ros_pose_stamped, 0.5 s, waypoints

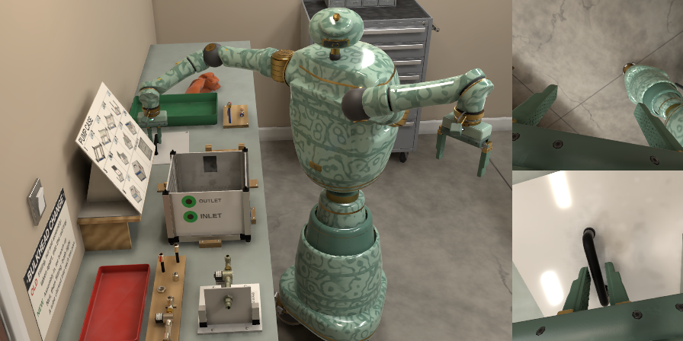R 411 -639 39, 0 0 -100, 81 -59 0, 22. L 228 579 386, 0 0 -100, 0 -100 0, 110. Base. Camera 1475 1251 1187, -55 -65 -52, -75 66 -3
right_pose: {position: {x: 0.4111, y: -0.6393, z: 0.0389}, orientation: {x: -0.891, y: -0.454, z: 0.001, w: 0.002}}
right_gripper: {position: 0.0224}
left_pose: {position: {x: 0.2282, y: 0.5786, z: 0.3859}, orientation: {x: 1.000, y: 0.000, z: -0.002, w: 0.000}}
left_gripper: {position: 0.1100}
base: {forward: 0.0000, left: 0.0000, turn_left: 0.000}

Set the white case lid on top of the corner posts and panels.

right_pose: {position: {x: 0.4115, y: -0.6384, z: 0.0493}, orientation: {x: -0.891, y: -0.454, z: 0.000, w: 0.002}}
right_gripper: {position: 0.0000}
left_pose: {position: {x: 0.2340, y: 0.5699, z: 0.3845}, orientation: {x: 1.000, y: -0.017, z: 0.007, w: 0.001}}
base: {forward: 0.0000, left: -0.0002, turn_left: 0.000}
